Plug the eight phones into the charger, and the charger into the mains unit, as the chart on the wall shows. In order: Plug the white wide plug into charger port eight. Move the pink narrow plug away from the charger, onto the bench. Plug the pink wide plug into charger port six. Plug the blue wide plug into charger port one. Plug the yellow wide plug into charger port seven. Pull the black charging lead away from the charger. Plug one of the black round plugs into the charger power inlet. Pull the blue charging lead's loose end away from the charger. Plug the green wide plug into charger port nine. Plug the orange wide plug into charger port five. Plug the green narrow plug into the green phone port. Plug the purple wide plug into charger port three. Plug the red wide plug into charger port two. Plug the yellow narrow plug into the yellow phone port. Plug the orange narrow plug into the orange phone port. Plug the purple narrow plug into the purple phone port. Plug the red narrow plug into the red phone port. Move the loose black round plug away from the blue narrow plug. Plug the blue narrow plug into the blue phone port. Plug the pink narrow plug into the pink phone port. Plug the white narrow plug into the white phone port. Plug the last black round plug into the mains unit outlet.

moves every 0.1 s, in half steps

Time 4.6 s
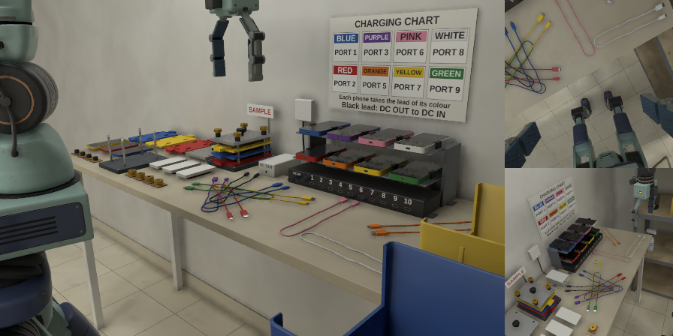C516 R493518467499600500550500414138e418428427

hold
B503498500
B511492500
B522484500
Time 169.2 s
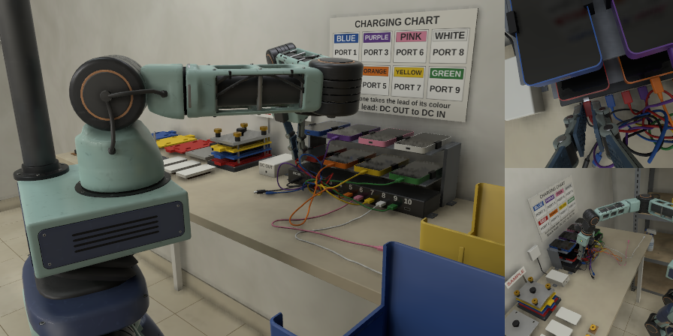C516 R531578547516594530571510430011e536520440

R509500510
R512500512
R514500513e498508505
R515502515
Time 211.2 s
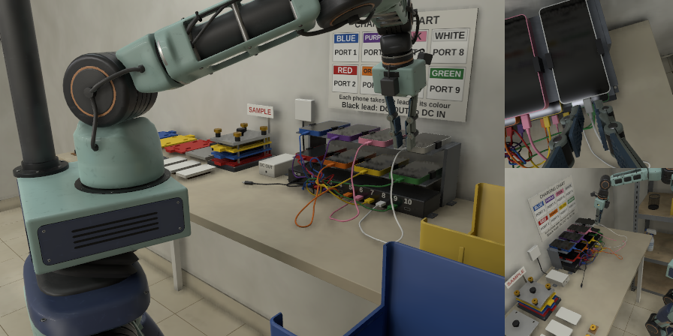C516 R587557498519596520571500429019e532482407

R454476480499484502500e488486462
R428482470497470501500e484488443
R402488464497458501500e477488429
R386492467499452502500e474492430
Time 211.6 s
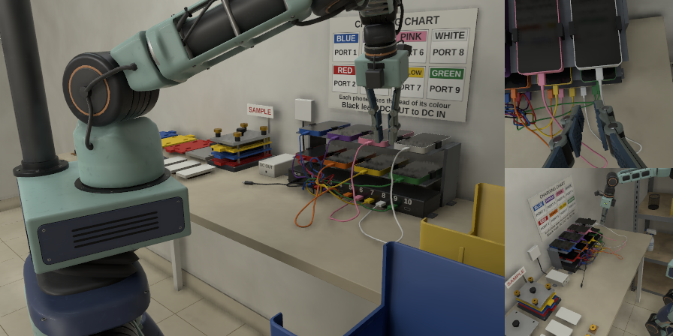C516 R571553492515596522584499446019e528479395

R383494479498452504500e480498445
R386500506497450503500e493504475
R392508542497448503500e511510516
R397512566497448503500e523514547
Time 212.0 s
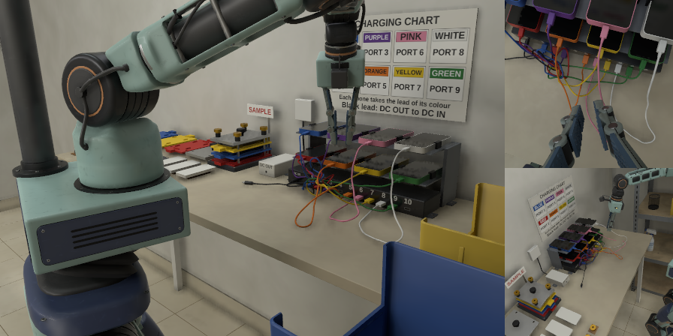C516 R547553493506597525598499480019e526479389

R397512575498450504500e527514562
R399512571498452504500e525512568
R403510567499452502500e521514571
R406514570499454502500e519518581
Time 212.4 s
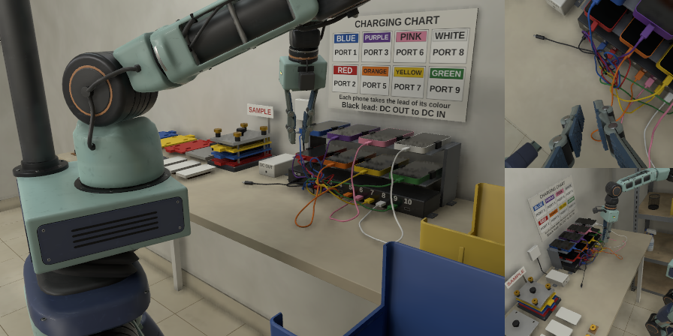C516 R524555508496597524598500518019e531481404

R406520574499460502500e516518592
R417532579498460499500e513522600
R433544582500452500500e512542606
R447556586500448500500e507554608
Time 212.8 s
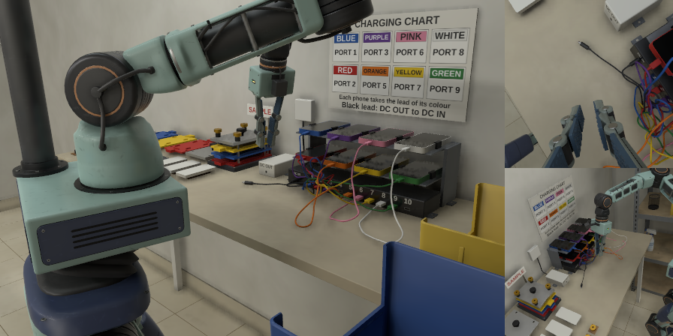C516 R506562525488597519587501550019e534487426

R452562588500450500500e497556612
R452566588501450498500e487554610
R459564583501450498500e479556602
R475562576501454498500e474558593
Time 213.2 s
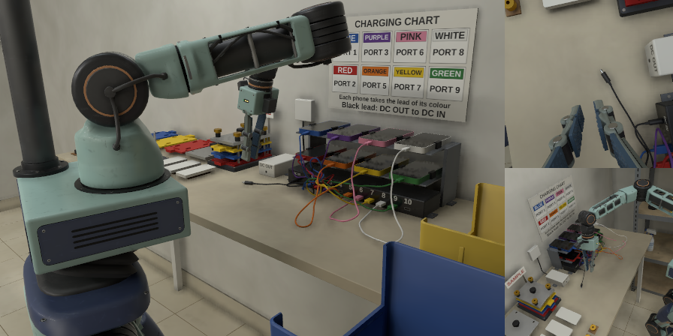C516 R496576544482598512561502579019e531500451

R493564571501464498500
R504556556503474499500
R507542538503480499500
R508522521503488497500
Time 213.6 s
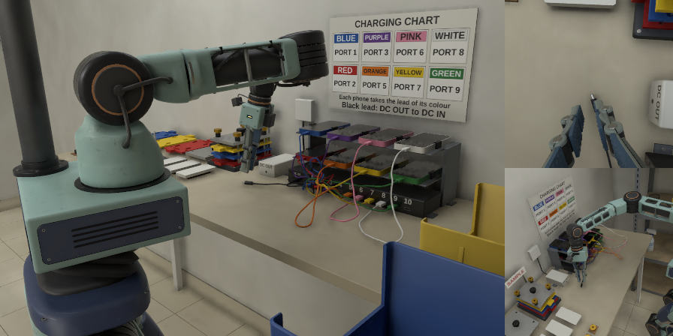C516 R495588557479598507541502591019e525509466

R505508509
hold
hold
hold
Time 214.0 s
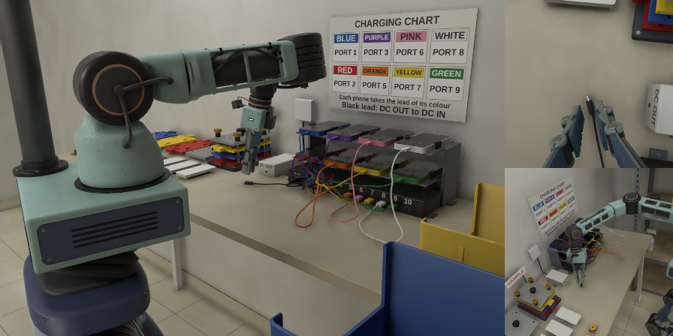C516 R495589558480598508539501592019e525510467

hold
R503508499502500505500
R504518500504498511500
R504528500504498511500
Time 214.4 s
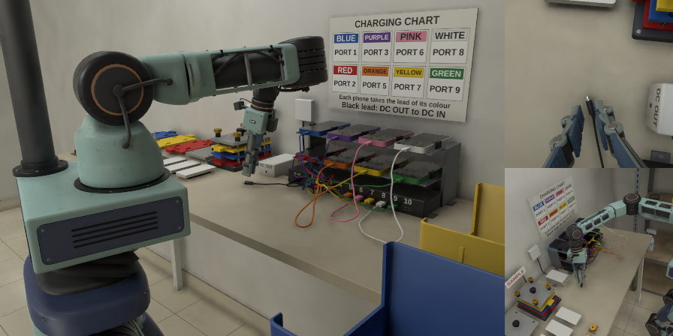C516 R496591558476597509539501592019e526512465

R502530501503498508500
R502530501
R502526501502500501481e502522496
R501516498
